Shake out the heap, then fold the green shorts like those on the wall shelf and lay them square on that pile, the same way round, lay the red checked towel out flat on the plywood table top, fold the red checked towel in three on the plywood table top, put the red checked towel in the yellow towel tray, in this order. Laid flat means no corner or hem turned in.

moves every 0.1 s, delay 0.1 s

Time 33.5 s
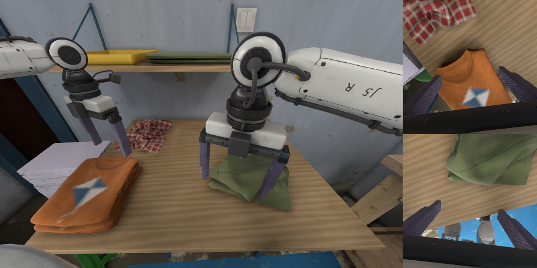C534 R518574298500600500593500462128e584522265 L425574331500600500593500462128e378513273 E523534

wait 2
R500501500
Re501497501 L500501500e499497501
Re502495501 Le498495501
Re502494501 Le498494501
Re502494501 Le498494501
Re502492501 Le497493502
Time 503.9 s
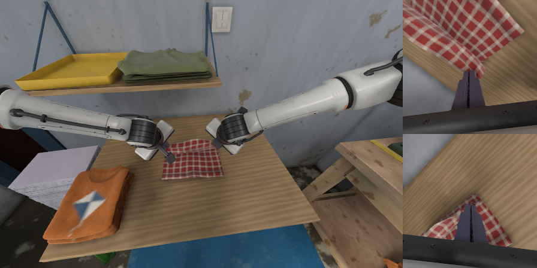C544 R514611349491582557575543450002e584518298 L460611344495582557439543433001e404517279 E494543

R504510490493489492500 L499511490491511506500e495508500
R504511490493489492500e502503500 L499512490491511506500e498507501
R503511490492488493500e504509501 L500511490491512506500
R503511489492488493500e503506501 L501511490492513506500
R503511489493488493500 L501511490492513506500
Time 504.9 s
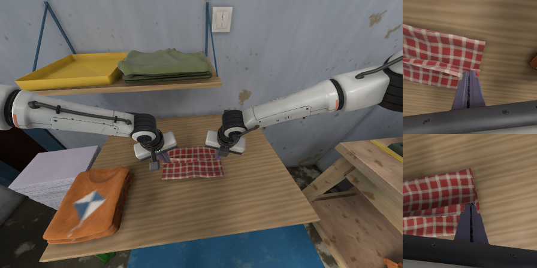C544 R517622337495595530598510484002e584520299 L461622333498595530408510462001e405520280 E494543

R503511490491488495500 L500511489491513504500
R503511490491488496500 L500511490491513502500
R502510490492489496500 L500510492491511501500
R502509491493491496500 L500509492492509502500
R502507493495493497500 L499507494495507502500
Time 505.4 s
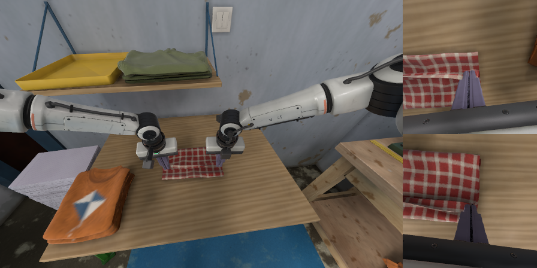C544 R518627331498599515600502506002e582523300 L461627328499599515401502483001e407524282 E494543

R502505496497496499500 L499505496497504501500
R501503498
hold
R501501500500500499500
hold
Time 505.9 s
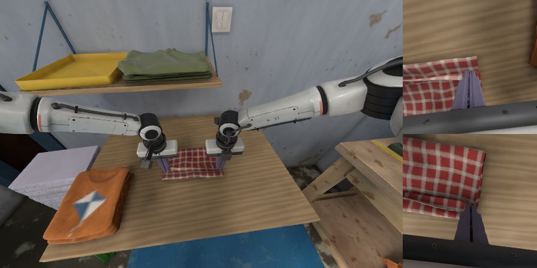C544 R518629330498599511599501511002e581525301 L461629326499599511401500488001e407526282 E494543

hold
R502500499 L499500498
R502499497 L499499496
R503498496 L499497495e500495499
R503497496 L499497494499500500500e501493499
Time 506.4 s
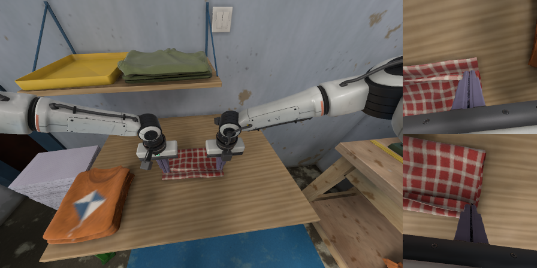C544 R518629329498599511599501512002e582525300 L461629325499599511401500489001e407525282 E494543

R503497495499501498500 L499497493e500496499
R504497494 L499497492
R503498493 L499498492
R504500493 L499500491
R504502493 L498501492
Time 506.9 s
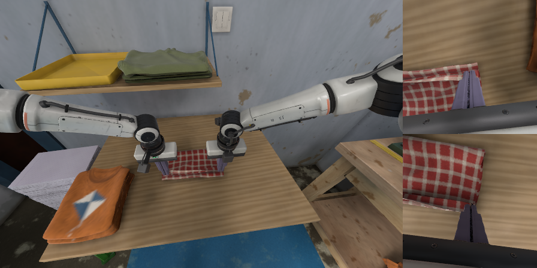C544 R519627326499599510599500512002e583523300 L462627321500599510401501489001e406523281 E494543

R504502494 L498502493
R503502495 L498502494
R503502496 L498502495
L497501497
hold
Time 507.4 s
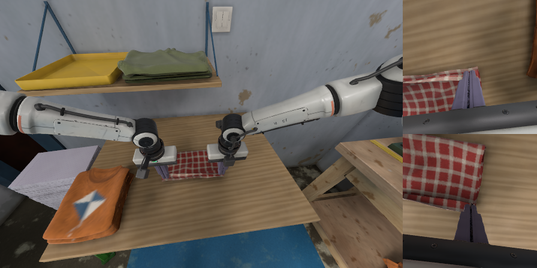C544 R520628322499599510599500512002e584523299 L462627317500599510401501489001e405522281 E494543

hold
hold
R502499505501502499500e497496500 L497499505501498502500
R502497509502504500500e497495500 L497497509502496501500
R501495513505507501500 L496495514504493501500
R500494517507510501500 L496494518506490501500
